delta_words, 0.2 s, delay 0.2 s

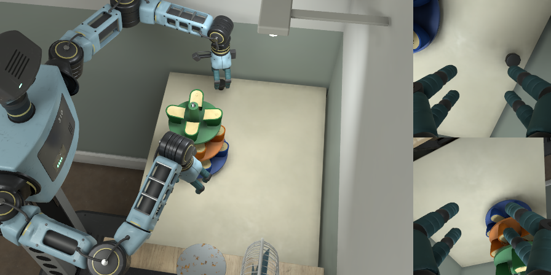R -93 1278 692, 9 99 14, -86 0 51, 55, tips 19 -36 131, 19 36 131, -19 36 131, -19 -36 131. L -4 1377 1139, -1 100 0, -11 0 99, 60, tips 18 39 131, 19 -38 131, -19 -39 131, -19 38 130. Base. Camera 1537, -3 84 54, 100 4 0

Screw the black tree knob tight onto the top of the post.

R right 0 open 1t500499500i500501500m500500500r500500500 L down 79 away 77 tipaway 1 ccw 42 open 1t500501500i500499500m500500500r500500500 B500500500
